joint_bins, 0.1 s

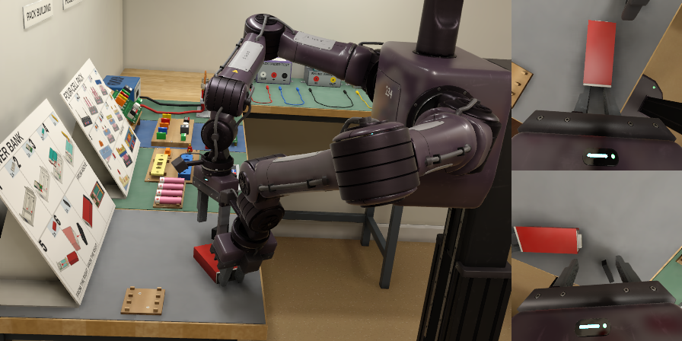R joints 102 25 -111 103 -71 5 -44, 456 -69 50, 3 3 -100, 53 -85 0, 70. L joints 102 51 -124 123 -40 -8 -90, 416 97 19, 18 -38 -91, -91 -42 0, 24. Torso joints 747. Base. Camera 479 1108 639, -9 -93 -36, -100 6 7

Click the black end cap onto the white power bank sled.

128 129 126 123 126 137 153 162 127 128 128 127 129 128 128 56 129 128 128 128
